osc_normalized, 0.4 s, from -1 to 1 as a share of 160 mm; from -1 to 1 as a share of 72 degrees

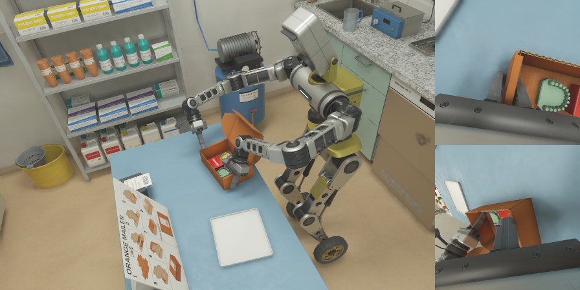R 569 -103 87, -2 67 -75, 6 -74 -67, 0. L 511 114 22, 41 14 -90, 22 -97 -5, 18. Base. Camera 758 1111 1165, -16 -73 -66, -95 30 -11

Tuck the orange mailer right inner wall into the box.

[-0.003, 0.002, 0.125, 0.000, 0.000, 0.000, 0.92, -0.002, -0.012, 0.037, -0.023, -0.003, -0.007, 0.78, 0.000, 0.000, 0.000]
